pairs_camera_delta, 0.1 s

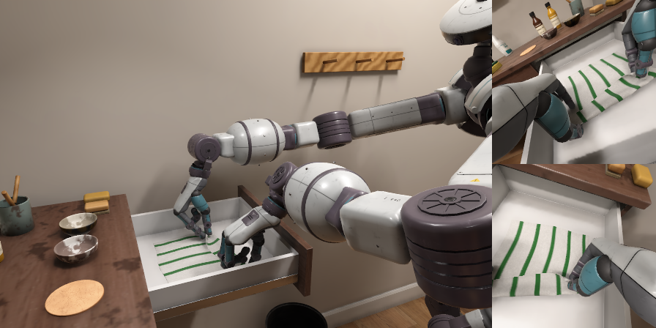R -128 203 1051, 44 88 17, -89 45 1, 0, tips 21 46 154, 25 65 155, 9 56 79. L -13 258 896, -5 91 40, 90 -14 41, 26, tips 21 -26 153, 22 -90 154, 8 -54 93. Camera 1275, -1 -95 -31

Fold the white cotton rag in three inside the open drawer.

R: position x=+0 y=+0 z=+0 thumb thumb_x=+2 thumb_y=+17 thumb_z=-6 index index_x=+3 index_y=-18 index_z=-7 middle middle_x=+0 middle_y=+0 middle_z=+0 | L: position x=+1 y=+0 z=+1 grip=-3 thumb thumb_x=+0 thumb_y=-5 thumb_z=+0 index index_x=+0 index_y=+2 index_z=+0 middle middle_x=+0 middle_y=+0 middle_z=-1
